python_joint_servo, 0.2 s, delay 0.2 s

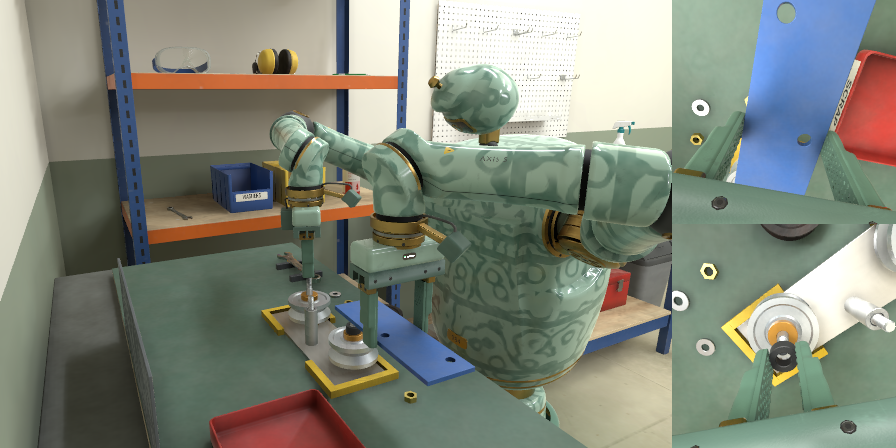R joints 128 25 -102 104 -98 101 -112, 463 -74 130, -1 2 -100, 41 91 1, 22. L joints 136 48 -109 107 147 -109 -1, 482 237 149, 0 1 -100, 100 -2 0, 66. Torso joints 235. Base. Camera 822 716 446, -45 -85 -26, -88 47 0
right.servo_j([2.240, 0.441, -1.775, 1.819, -1.706, 1.759, -1.954])
right.gripper.move(0.022)
left.servo_j([2.366, 0.843, -1.909, 1.872, 2.570, -1.909, -0.015])
left.gripper.move(0.066)
torso.move(0.235)
base.move(0.000, 0.000, 0.000)

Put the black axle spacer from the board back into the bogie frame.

right.servo_j([2.234, 0.444, -1.777, 1.826, -1.711, 1.751, -1.946])
right.gripper.move(0.000)
left.servo_j([2.371, 0.843, -1.909, 1.871, 2.575, -1.912, -0.014])
left.gripper.move(0.055)
